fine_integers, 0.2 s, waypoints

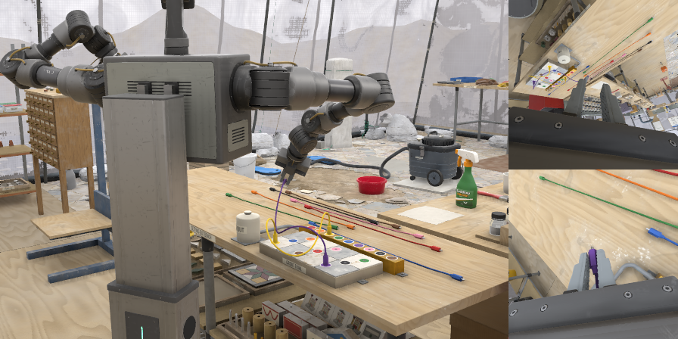R 560 -94 180, 42 48 -77, 28 -88 -39, 13. L 356 362 504, 37 -47 -80, 93 16 34, 24. Base. Camera -1325 -882 659, 88 42 -21, 43 -90 -2
55987,-9437,17982,-25794,-2452,-6733,1318,35608,36225,50382,17090,18304,-1190,2418,0,0,0

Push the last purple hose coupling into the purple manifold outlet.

53645,-13740,17891,-25985,-54,-4592,47,35609,36231,50395,17090,18308,-1181,2418,20,0,-3
